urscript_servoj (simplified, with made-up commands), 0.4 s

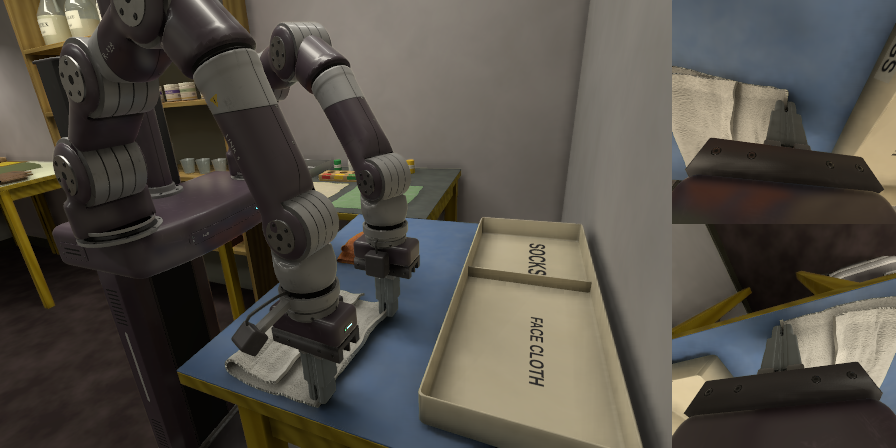R joints 7 38 16 102 0 24 -92, 449 -238 824, 0 0 -100, -99 10 0, 3. L joints -29 45 21 75 0 39 -66, 471 -37 824, 0 0 -100, 100 -9 0, 3. Torso joints 671. Base. Camera 657 -560 1188, -43 83 -35, 90 43 -9
right: servoj([0.1269, 0.6681, 0.2839, 1.7730, 0.0071, 0.4145, -1.6040])
right: rq_move(248)
left: servoj([-0.5020, 0.7828, 0.3711, 1.3152, 0.0014, 0.6733, -1.1592])
left: rq_move(248)
set_torso([0.671])
set_base([0.000, 0.000, 0.0000])

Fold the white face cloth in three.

right: servoj([0.1307, 0.4419, 0.3139, 1.9936, -0.0029, 0.3936, -1.5990])
right: rq_move(255)
left: servoj([-0.5541, 0.5383, 0.4274, 1.5430, 0.0008, 0.6370, -1.1070])
left: rq_move(247)
set_base([0.000, 0.000, 0.0003])
